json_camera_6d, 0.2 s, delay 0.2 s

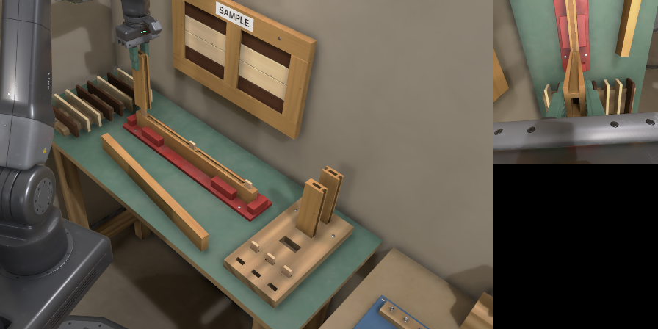R -299 -283 1393, -8 74 66, -67 45 -59, 22. Base. Camera 973, 8 -74 -66
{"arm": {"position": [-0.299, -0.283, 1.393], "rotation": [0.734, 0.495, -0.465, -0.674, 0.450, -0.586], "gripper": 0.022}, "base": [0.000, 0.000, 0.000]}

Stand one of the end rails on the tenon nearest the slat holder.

{"arm": {"position": [-0.299, -0.280, 1.395], "rotation": [0.734, 0.496, -0.464, -0.674, 0.450, -0.586], "gripper": 0.000}, "base": [0.000, 0.000, 0.000]}
